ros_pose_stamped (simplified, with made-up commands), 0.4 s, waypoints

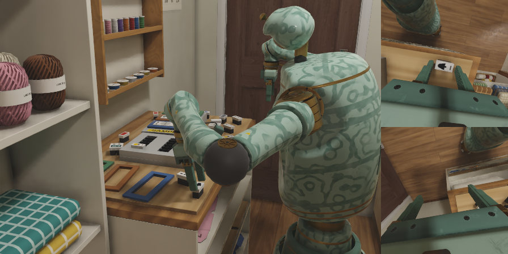R 260 -503 118, -1 0 -100, -1 100 0, 110. L 357 302 55, -21 1 -98, 6 100 0, 53. Base. Camera 74 1246 532, 29 -91 -31, -95 -30 0
right_pose: {position: {x: 0.2605, y: -0.5031, z: 0.1181}, orientation: {x: 0.004, y: -1.000, z: 0.001, w: 0.004}}
right_gripper: {position: 0.1100}
left_pose: {position: {x: 0.3566, y: 0.3020, z: 0.0550}, orientation: {x: -0.028, y: -0.994, z: -0.002, w: 0.107}}
left_gripper: {position: 0.0527}
base: {forward: 0.0000, left: 0.0000, turn_left: 0.000}

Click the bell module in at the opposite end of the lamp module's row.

right_pose: {position: {x: 0.2604, y: -0.5031, z: 0.1180}, orientation: {x: 0.004, y: -1.000, z: 0.001, w: 0.004}}
left_pose: {position: {x: 0.3567, y: 0.3019, z: 0.0497}, orientation: {x: -0.029, y: -0.994, z: -0.002, w: 0.108}}
left_gripper: {position: 0.0330}
base: {forward: 0.0001, left: 0.0000, turn_left: 0.000}
